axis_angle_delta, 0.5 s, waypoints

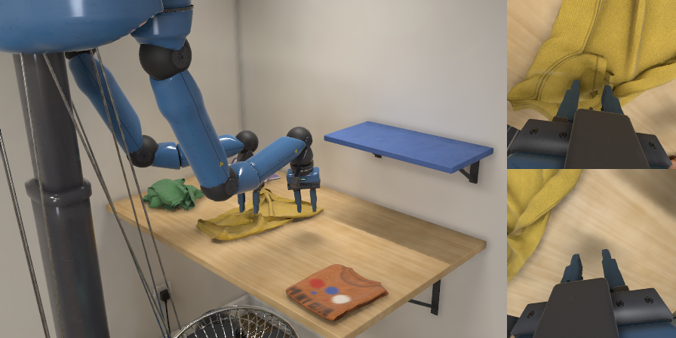R 559 -181 96, 14 0 -99, 64 -77 9, 34. L 494 14 53, 0 0 -100, 53 -85 0, 37. Base. Camera -616 -1298 815, 61 71 -34, 75 -66 -4

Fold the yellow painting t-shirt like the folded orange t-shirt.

right position: 0.0 0.0 0.0
left position: 0.1 -0.2 -2.9; gripper: 3.4
base: 0.0 0.0 0.0
